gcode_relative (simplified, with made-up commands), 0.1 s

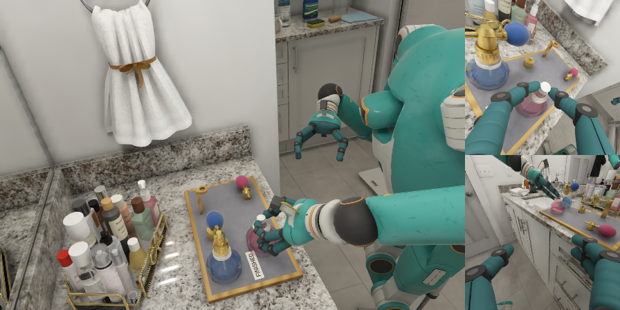R 301 41 76, 17 94 -30, 98 -17 1, 91, tips 0 -55 145, 12 54 147, -12 54 147. L 419 332 101, 66 -52 -54, -34 -85 40, 25, tips 0 18 149, 12 -11 148, -12 -37 147. Base. Camera 352 873 633, 18 -81 -55, -98 -15 -10

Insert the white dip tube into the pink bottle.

T1 G91 G1 X7.3 Y19.6 Z0.5 A0.4 B-0.2 C-1.4 S91.7
T2 G91 G1 X0.2 Y0.2 Z0.7 A0.1 B0.0 C0.6 S27.5
T2 M100 (thumb) 0.0 1.6 0.1
T2 M100 (index) 0.0 -1.6 0.0
T2 M100 (middle) 0.0 -1.8 0.0
